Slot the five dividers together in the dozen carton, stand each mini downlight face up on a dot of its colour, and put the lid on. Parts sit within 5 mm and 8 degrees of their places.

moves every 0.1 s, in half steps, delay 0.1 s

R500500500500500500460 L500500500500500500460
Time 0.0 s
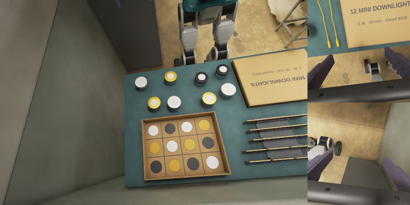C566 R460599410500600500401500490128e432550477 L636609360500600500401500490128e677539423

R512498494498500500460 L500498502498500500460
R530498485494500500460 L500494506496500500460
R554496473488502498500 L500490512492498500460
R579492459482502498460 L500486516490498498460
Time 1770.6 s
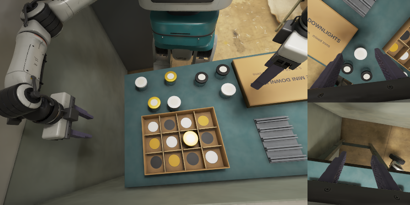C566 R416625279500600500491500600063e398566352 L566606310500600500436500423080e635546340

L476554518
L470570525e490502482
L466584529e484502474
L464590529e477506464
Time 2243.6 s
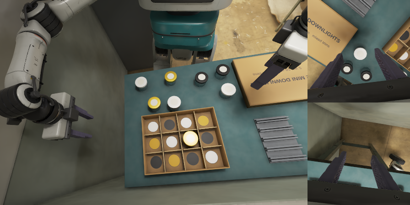C566 R416625279500600500491500600063e398566352 L566606310500600500436500423080e635546340

L494516506
L486534512
L478554518
L472570524e488502482
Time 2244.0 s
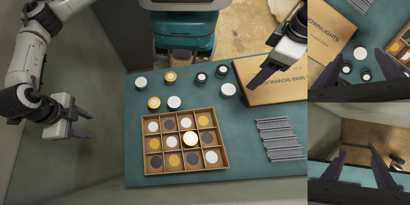C566 R416625279500600500491500600063e398566352 L564611312500600500436500423080e634546339

L466584529e482502472
L464590529e475506462
L470586525e475512462
L478574518e477514468
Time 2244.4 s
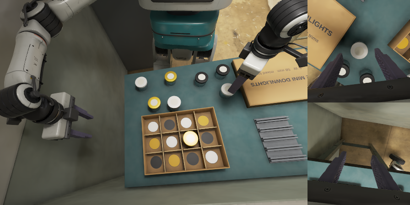C566 R416625279500600500491500600063e398566351 L557629318501600500436501423080e630547333

L488556510
L494538504
L498520502e502518494
hold
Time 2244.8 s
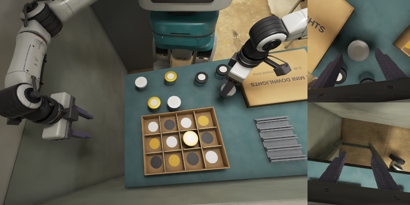C566 R416625279500600500491500600063e398566351 L555641320500600500436500423080e626550327

hold
hold
L506484494
L512468490
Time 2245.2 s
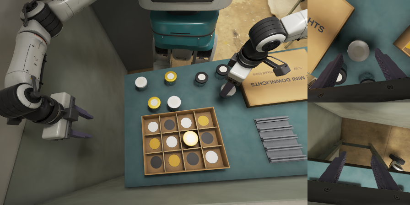C566 R416625279500600500491500600063e398566352 L555640320500600500436500423080e626551327

L518446486
L522430482
L528414476
L532406473e521484536
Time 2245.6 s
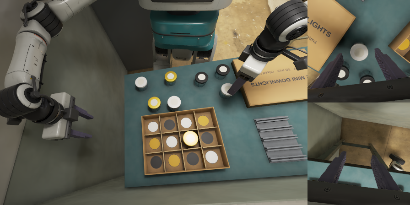C566 R416625279500600500491500600063e398566352 L559627316500600500436500423080e631550333

L530412475e515480530
L526424480
L520444486
L512464490
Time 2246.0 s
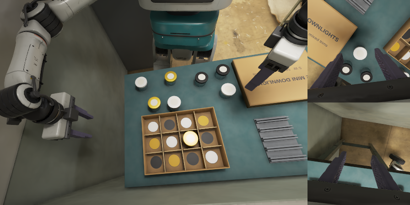C566 R416625279500600500491500600063e398566352 L565609311499600500436499423080e635547340

L506484494
hold
L500500500
hold
L498502502
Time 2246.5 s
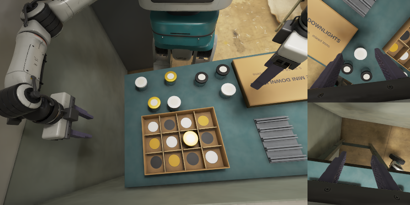C566 R416625279500600500491500600063e398566352 L566606310500600500436500423080e635546340

L494514504
L488532510
L478552518
L470570525
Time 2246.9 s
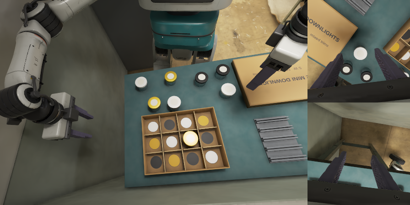C566 R416625279500600500491500600063e398566351 L564611312500600500436500423080e635547339

L466586529
L464592529e475504464
L470586525e473504464
L478572518
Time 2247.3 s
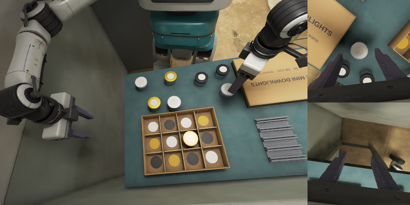C566 R416625279500600500491500600063e398566351 L557629318501600500436501423080e630548333

L488556510
L494540504
L498520502
hold
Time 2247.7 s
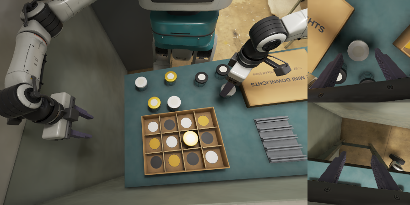C566 R416625279500600500491500600063e398566351 L555641320500600500436500423080e626551327

hold
hold
L504484494
L510466490
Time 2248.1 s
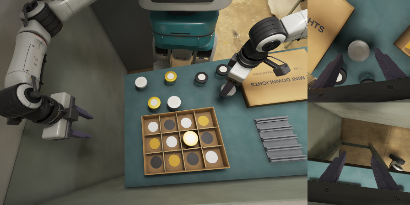C566 R416625279500600500491500600063e398566352 L555640320500600500436500423080e626551327

L518446486
L524430482
L530414475e525482540
L532406473
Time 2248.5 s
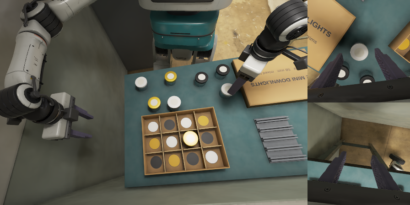C566 R416625279500600500491500600063e398566352 L559627316500600500436500423080e631550333

L530412475
L526426480
L520446484
L512464490
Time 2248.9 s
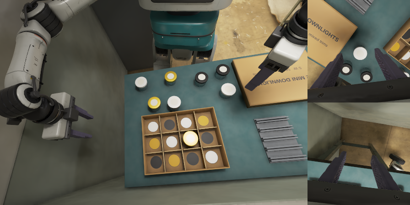C566 R416625279500600500491500600063e398566352 L565609311499600500436500423080e635547340

L506482496
L502494498
hold
hold
L494516504
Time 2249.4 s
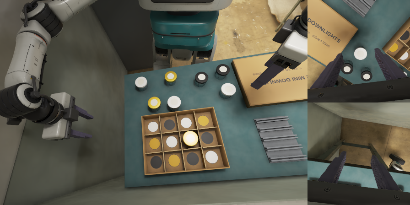C566 R416625279500600500491500600063e398566352 L566606310500600500436500423080e635546340

L486534510
L476554518e494500488
L470570525e488498482
L466584529
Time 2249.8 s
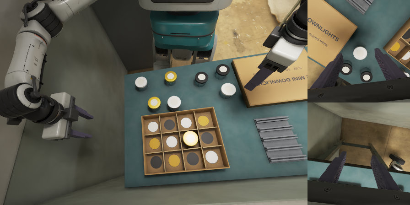C566 R416625279500600500491500600063e398566351 L564613312500600500436500423080e634547338

L464592529
L470586525
L480574518
L488556510
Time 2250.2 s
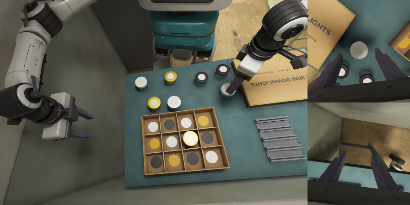C566 R416625279500600500491500600063e398566351 L557632318501600500436501423080e629548331

L494538506
L498520502
L500506500
hold
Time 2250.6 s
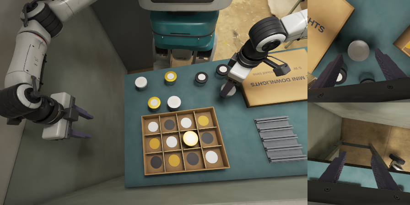C566 R416625279500600500491500600063e398566351 L555641320500600500436500423080e626551327

hold
L504484494e506490508
L510466490e512486518
L518446486e523486530
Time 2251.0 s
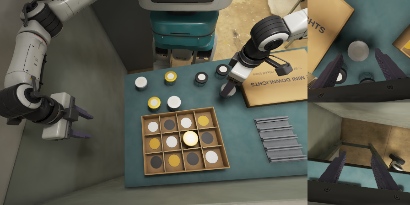C566 R416625279500600500491500600063e398566352 L555638319500600500436500423080e627551328

L524430482e527488536
L530414475e527486540
L532406473
L530412475
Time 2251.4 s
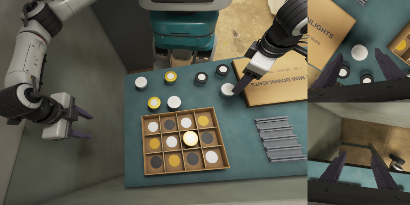C566 R416625279500600500491500600063e398566352 L561622315499600500436499423080e632548336

L526426480
L518446484
L512464490
L506482496
